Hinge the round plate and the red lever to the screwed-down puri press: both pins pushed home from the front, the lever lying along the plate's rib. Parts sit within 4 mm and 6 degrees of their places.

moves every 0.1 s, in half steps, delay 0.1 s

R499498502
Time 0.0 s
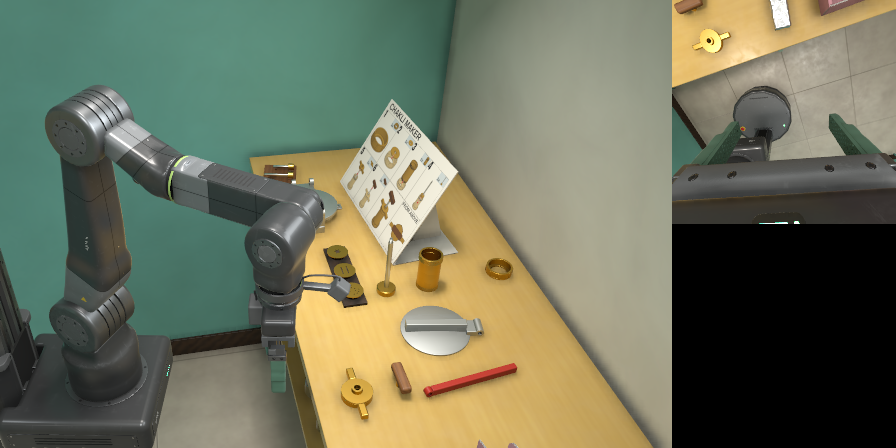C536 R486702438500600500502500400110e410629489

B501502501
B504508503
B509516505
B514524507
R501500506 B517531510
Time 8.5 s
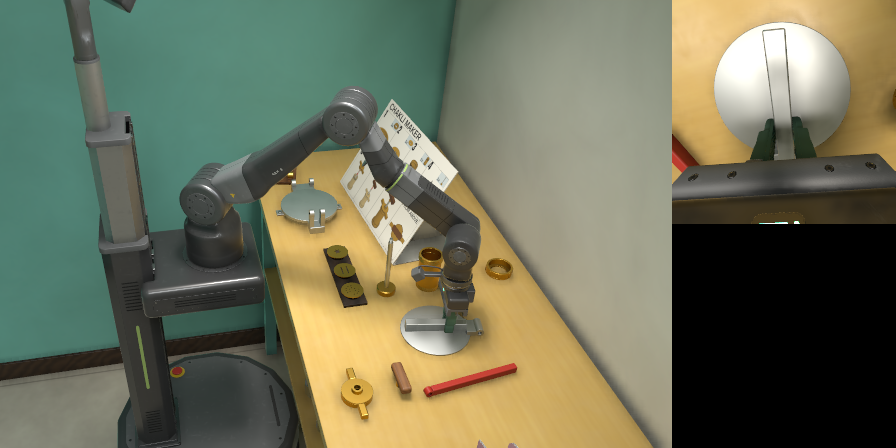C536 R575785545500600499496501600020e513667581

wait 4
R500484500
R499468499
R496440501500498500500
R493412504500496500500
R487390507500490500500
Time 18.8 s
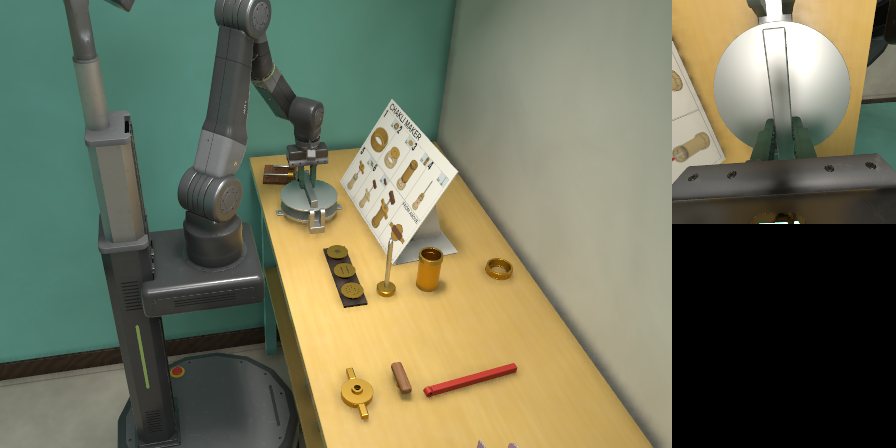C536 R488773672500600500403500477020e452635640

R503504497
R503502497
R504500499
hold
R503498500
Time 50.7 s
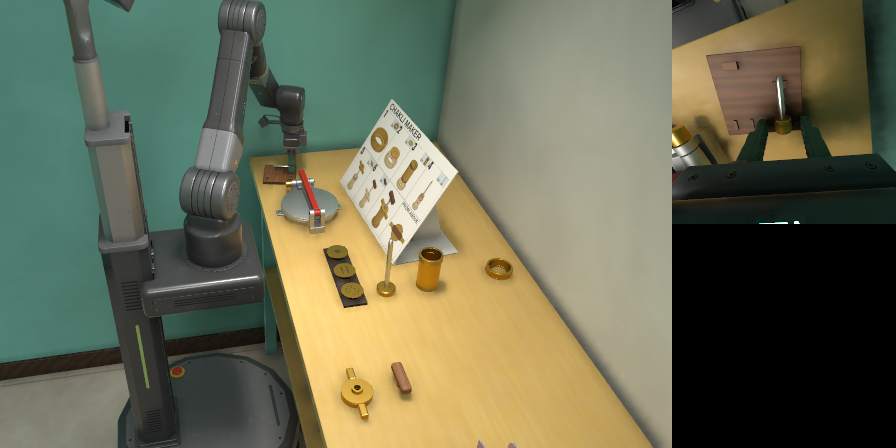C536 R475784717500600499499501600040e447651669

hold
hold
hold
hold
hold
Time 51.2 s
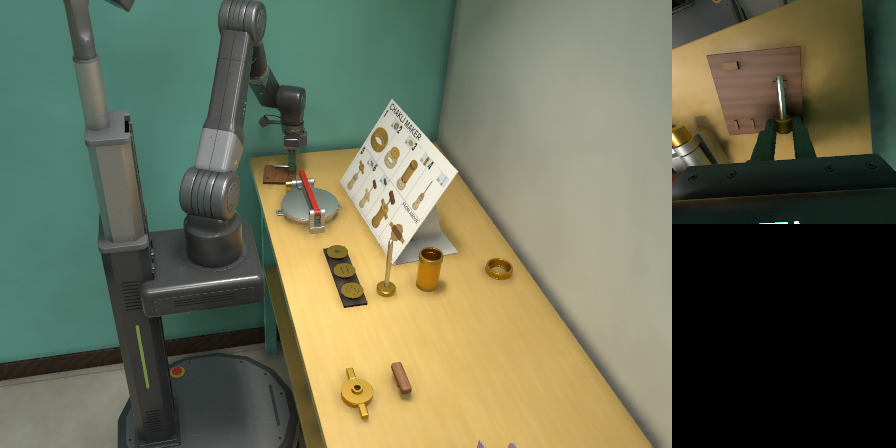C536 R475784716499600500499500600019e447650669

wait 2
R499486499
R499474499
R500466497500502500500
R500466494500504500500
R500468483500514500500
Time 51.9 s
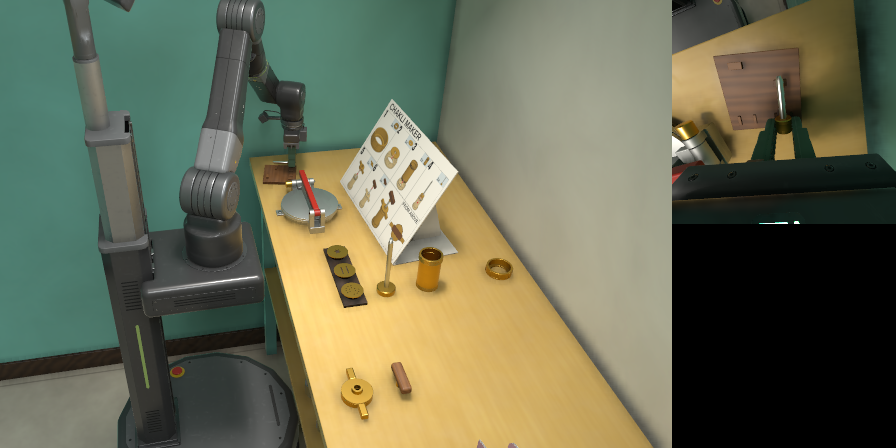C536 R475779716499600500500500600018e446648666

R498470470500526500500
R498468456500540500500
R498466445500554500500
R495466436500562500500
R495468434500566500500
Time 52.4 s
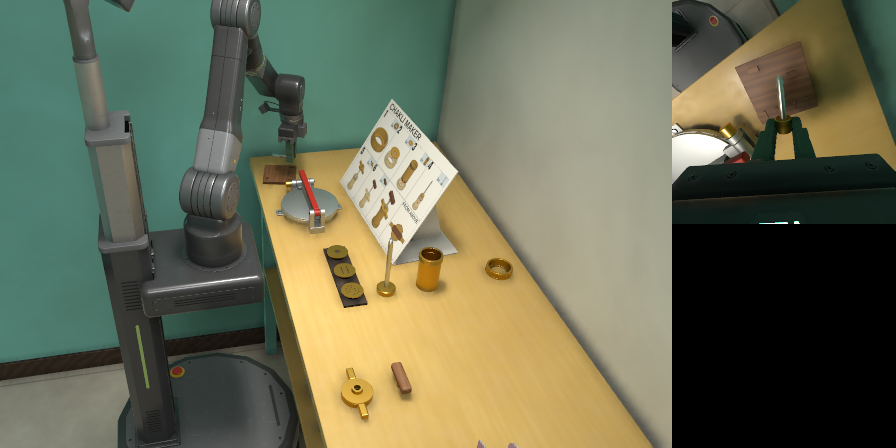C536 R475771707500600500530500595018e445641655

R495474434500568500500
R495480434500570500500
R496482435500570500500
R496486435499568501500
R495490434499568501500
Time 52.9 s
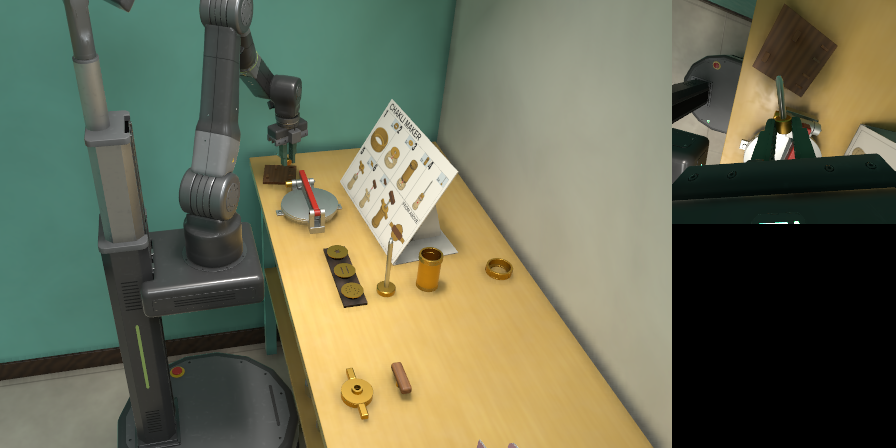C536 R473764689500600501583499556018e442633639

R495492434500570500500
R496494435500570500500
R496498435500568500500
R496500435500568500500
R498502434500568500500
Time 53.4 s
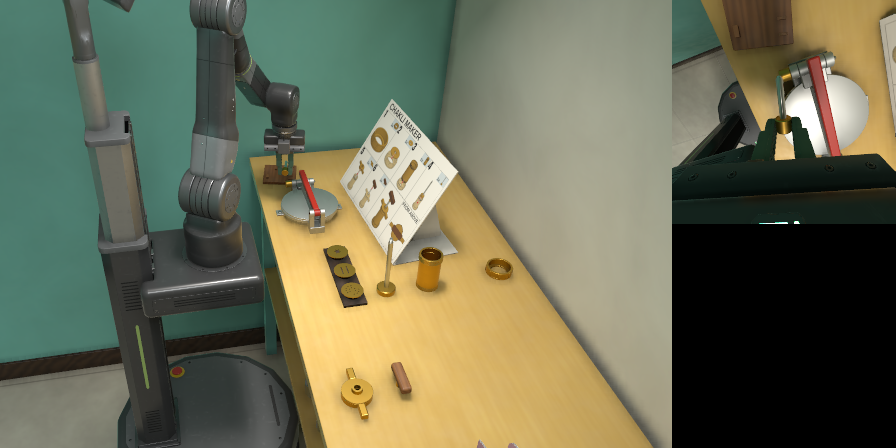C536 R472762671500600501600500493018e439630626

R498506434500568500500
R498506431500570500500
R499508429500570500500
R499510429499568501500
R499510432499564501500
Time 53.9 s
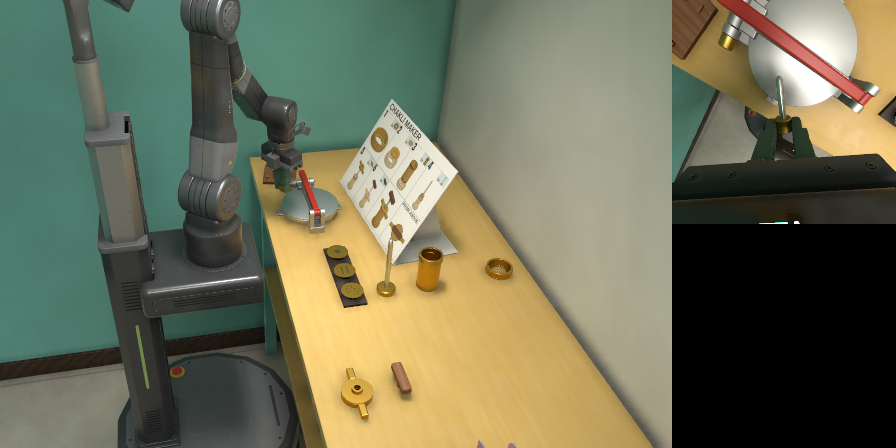C536 R472764653501600501574500432018e437628616

R501510436499560499500
R501510445499550499500
R499510455500538500500
R501512467500526500500
R503514480500516500500
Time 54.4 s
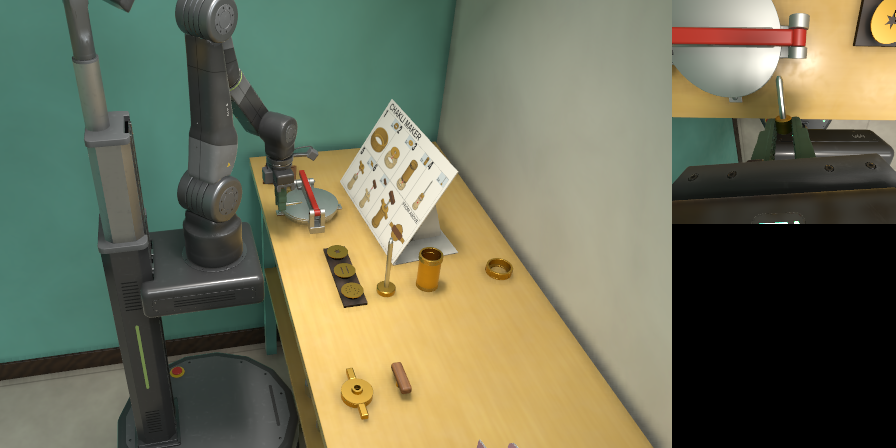C536 R472767636500600500530500405018e436627611

R506524491499508499500
R508530500
R516522504
R518512504
hold
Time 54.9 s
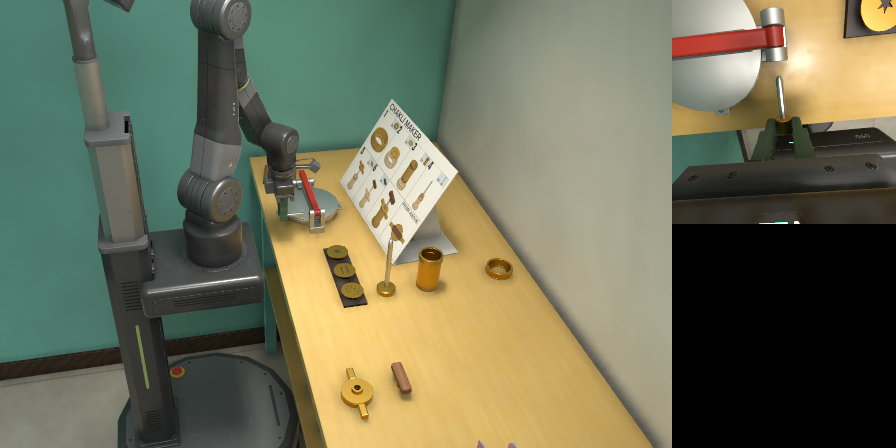C536 R474773634501600499523499403018e443629620

R503500500
hold
hold
R506500500501500501500
R511498503
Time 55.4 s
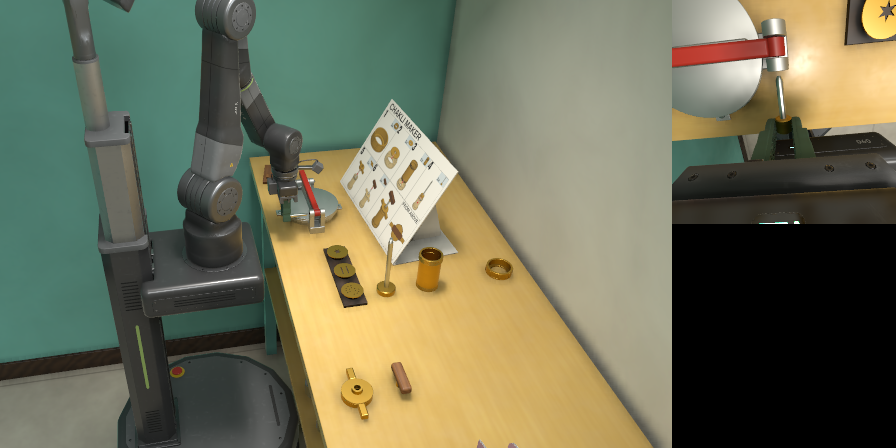C536 R475774635501600499523499403018e444629621

R516498504
R514500503
R507500501
hold
hold
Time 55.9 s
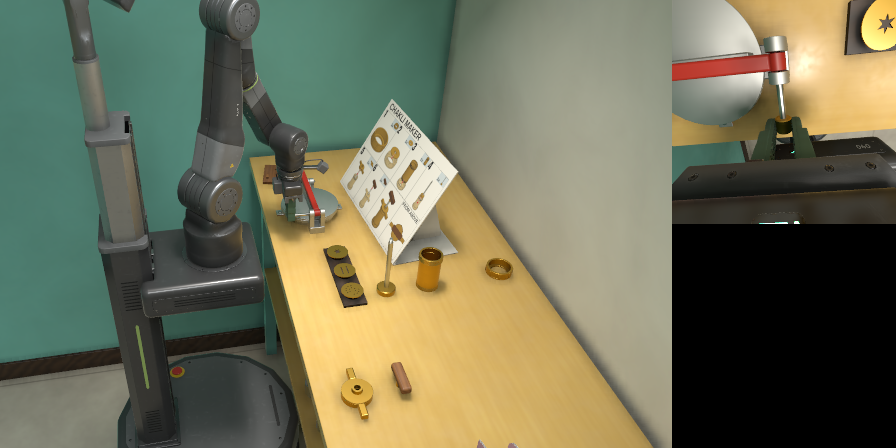C536 R478774636500600500522500403018e446629622

R507500501
R517500503
R526498505
R531498508
R533500507
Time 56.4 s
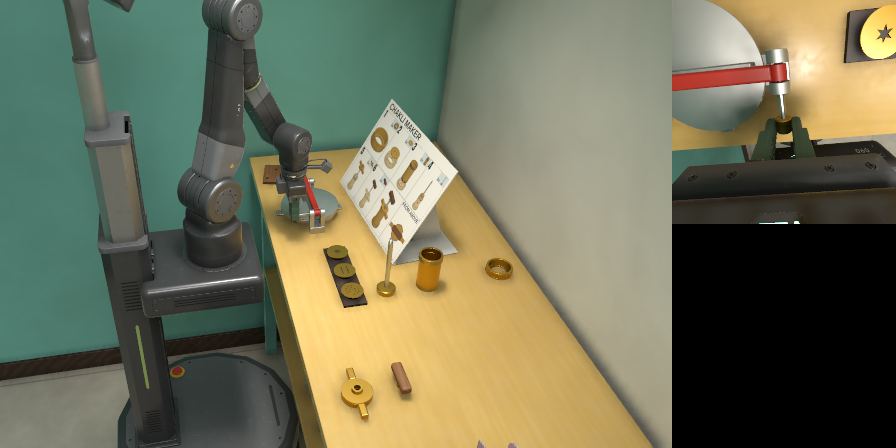C536 R482774636500600500523500403018e448630623

R528500505
R523500505
R516500504
hold
R506500500
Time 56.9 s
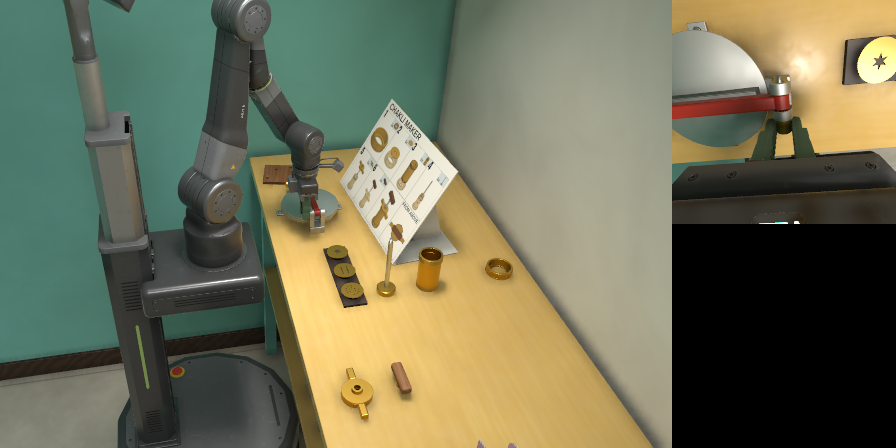C536 R488774638500600500523500403018e452631625

hold
hold
R503500500500500500512
hold
R500500500
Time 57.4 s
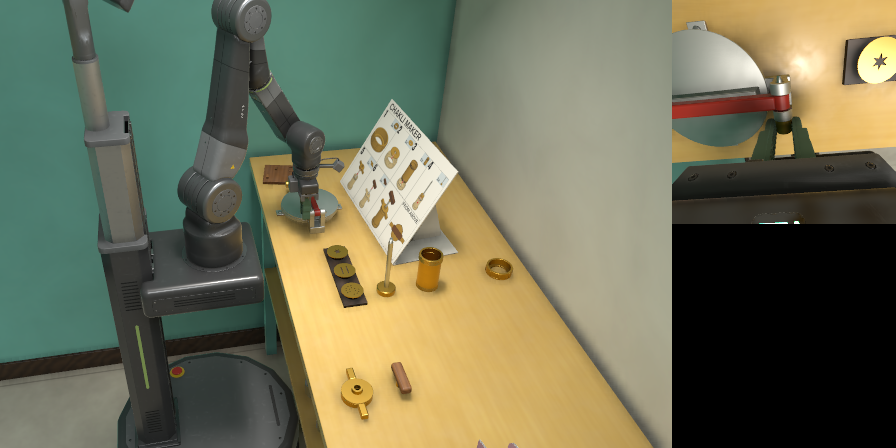C536 R488774638499600500523500403018e453631625

hold
hold
hold
hold
R494490497
R490476496
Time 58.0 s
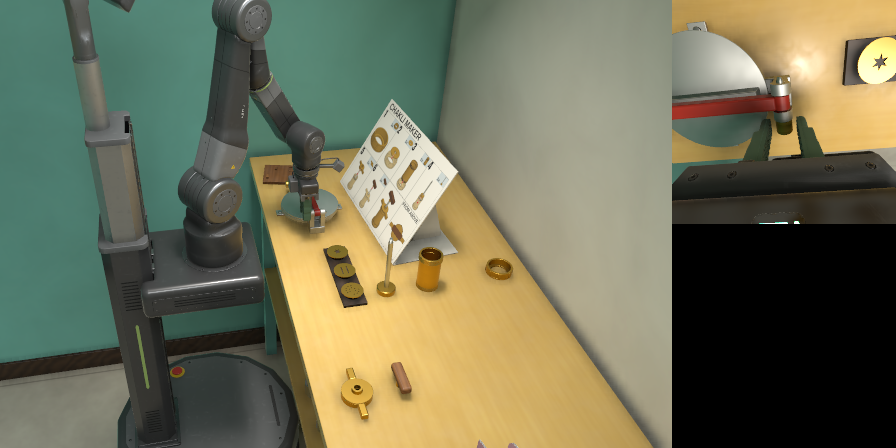C536 R488774638500600500523500403030e453631625

R490462496
R492454500500500500540
R490458513500500500540
R485466527500500500540
R475466546500500500540
